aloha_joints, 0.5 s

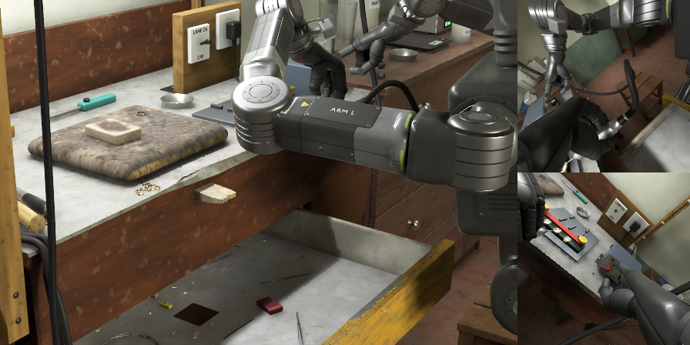R joints 125 85 -89 132 80 -85 51, 408 -337 976, 0 -1 -100, 100 -8 0, 0, tips 33 78 95, 27 144 96, 6 40 64, -10 38 59, -21 38 54. L joints 100 5 -68 79 112 -84 -32, 415 -119 974, -10 4 -99, 36 93 0, 19, tips 15 -28 125, 22 -62 125, 4 -63 125, -13 -62 121, -28 -59 109. Torso joints 180. Base. Camera -160 1397 1458, 40 -84 -36, -90 -44 2
[1.742, 0.087, -1.193, 1.385, 1.951, -1.464, -0.552, 0.20, 0.015, -0.028, 0.125, 0.022, -0.062, 0.125, 0.004, -0.063, 0.125, -0.013, -0.062, 0.121, -0.028, -0.059, 0.109, 2.181, 1.479, -1.546, 2.299, 1.397, -1.490, 0.895, 0.00, 0.033, 0.078, 0.095, 0.027, 0.144, 0.096, 0.006, 0.040, 0.064, -0.010, 0.038, 0.059, -0.021, 0.038, 0.054, 0.180, 0.000, 0.000, 0.000]

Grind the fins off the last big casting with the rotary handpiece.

[1.724, 0.095, -1.199, 1.403, 1.940, -1.453, -0.552, 0.05, 0.016, -0.053, 0.116, 0.021, -0.049, 0.120, 0.005, -0.058, 0.123, -0.012, -0.056, 0.120, -0.028, -0.059, 0.109, 2.181, 1.479, -1.546, 2.300, 1.397, -1.490, 0.894, 0.00, 0.033, 0.078, 0.095, 0.027, 0.144, 0.096, 0.005, 0.041, 0.064, -0.010, 0.038, 0.059, -0.021, 0.038, 0.055, 0.180, 0.000, 0.000, 0.000]
